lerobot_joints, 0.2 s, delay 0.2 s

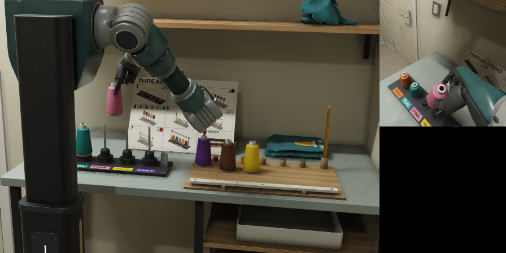R joints 30 31 -32 130 45 -89 45, 443 -10 277, -11 33 -94, 95 31 -1, 25, tips 15 18 124, 16 71 125, 7 45 63, -10 43 56, -22 42 51. Torso joints 832. Base. Camera -1196 -501 602, 96 14 -26, 15 -99 2
{"j1.pos": 30.4, "j2.pos": 31.2, "j3.pos": -31.8, "j4.pos": 129.9, "j5.pos": 44.5, "j6.pos": -88.7, "j7.pos": 45.0, "grip.pos": 26, "thumb_x.pos": 14.9, "thumb_y.pos": 18.3, "thumb_z.pos": 124.5, "index_x.pos": 15.8, "index_y.pos": 70.7, "index_z.pos": 125.4, "middle_x.pos": 6.5, "middle_y.pos": 44.9, "middle_z.pos": 62.7, "ring_x.pos": -10.1, "ring_y.pos": 43.5, "ring_z.pos": 56.2, "little_x.pos": -22.0, "little_y.pos": 41.8, "little_z.pos": 51.0, "t1.pos": 832.3, "forward.pos": 0.0, "left.pos": 0.0, "turn_left.pos": 0.0}

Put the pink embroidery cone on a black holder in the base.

{"j1.pos": 31.8, "j2.pos": 28.0, "j3.pos": -36.0, "j4.pos": 124.3, "j5.pos": 48.2, "j6.pos": -83.8, "j7.pos": 35.5, "grip.pos": 10, "thumb_x.pos": 16.0, "thumb_y.pos": 32.5, "thumb_z.pos": 122.2, "index_x.pos": 17.3, "index_y.pos": 56.3, "index_z.pos": 122.1, "middle_x.pos": 6.5, "middle_y.pos": 44.7, "middle_z.pos": 63.2, "ring_x.pos": -10.2, "ring_y.pos": 43.7, "ring_z.pos": 56.1, "little_x.pos": -21.6, "little_y.pos": 41.8, "little_z.pos": 50.9, "t1.pos": 832.4, "forward.pos": 0.0, "left.pos": 0.0, "turn_left.pos": 0.0}
